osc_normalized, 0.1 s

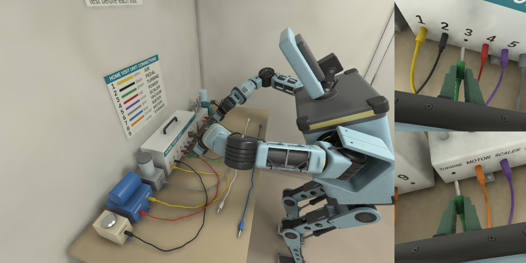R 681 -206 61, 64 -2 -77, -1 -100 1, 14. L 674 148 66, 65 3 -76, 3 -100 -2, 15. Base. Camera 305 817 729, 35 -75 -56, -93 -37 -9

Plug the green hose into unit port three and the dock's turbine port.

[0.002, 0.002, -0.009, 0.000, 0.000, 0.000, 1.00, 0.002, -0.001, -0.010, -0.001, 0.000, -0.008, 1.00, 0.000, 0.000, 0.000]
